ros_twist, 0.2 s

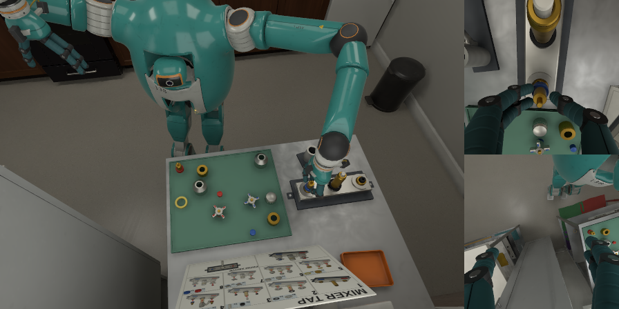R 289 -247 389, 0 0 -100, 0 100 0, 126, tips 0 -75 146, 12 74 147, -12 74 147. L 421 507 91, -1 2 -100, 96 27 -1, 25, tips 0 21 145, 12 -20 147, -12 -21 147. Base. Camera 795 306 877, -50 -7 -86, -13 99 -1

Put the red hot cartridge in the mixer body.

right_twist: {linear: {x: 0.000, y: 0.000, z: 0.000}, angular: {x: 0.00, y: 0.00, z: 0.00}}
right_gripper: {position: 0.126}
right_thumb: {thumb_x: 0.000, thumb_y: 0.000, thumb_z: 0.000}
right_index: {index_x: 0.000, index_y: 0.000, index_z: 0.000}
right_middle: {middle_x: 0.000, middle_y: 0.000, middle_z: 0.000}
left_twist: {linear: {x: -0.005, y: -0.040, z: 0.082}, angular: {x: 0.00, y: 0.00, z: 0.00}}
left_gripper: {position: 0.025}
left_thumb: {thumb_x: 0.000, thumb_y: 0.000, thumb_z: 0.000}
left_index: {index_x: 0.000, index_y: 0.000, index_z: 0.000}
left_middle: {middle_x: 0.000, middle_y: 0.000, middle_z: 0.000}
cmd_vel: {linear: {x: 0.000, y: 0.000}, angular: {z: 0.00}}
